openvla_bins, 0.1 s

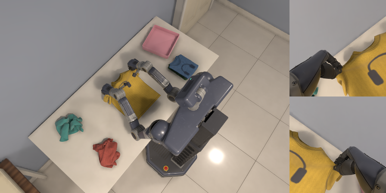R -112 -224 1865, -17 29 94, -74 -67 7, 0, tips 15 39 125, 21 51 126, 5 50 127, -12 47 121, -28 49 110. L -282 -42 1777, -17 28 94, 73 68 -7, 0, tips 15 -41 124, 22 -52 126, 5 -51 126, -12 -47 122, -27 -49 110. Base. Camera 1747, 2 -41 -91

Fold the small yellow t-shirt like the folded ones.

127 121 116 132 122 130 1 128 128 128 128 128 128 128 128 128 128 128 128 128 128 128 126 122 116 132 123 131 0 128 128 128 128 128 128 128 128 128 128 128 128 128 128 128 128 128 128
